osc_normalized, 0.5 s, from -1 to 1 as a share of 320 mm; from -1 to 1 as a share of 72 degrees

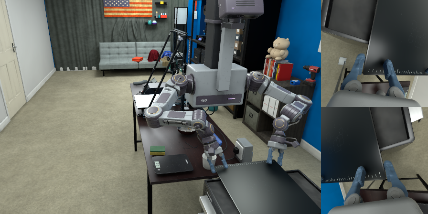R 405 -117 195, 42 28 -86, -1 -95 -31, 43. L 408 156 195, 42 -29 -86, 0 -95 31, 43. Base. Camera 1251 -546 858, -91 17 -38, 18 98 1

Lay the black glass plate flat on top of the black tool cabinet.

[0.222, -0.004, -0.010, 0.000, 0.000, 0.000, -0.11, 0.224, -0.004, -0.010, 0.000, 0.000, 0.000, -0.11, 0.000, 0.000, 0.000]
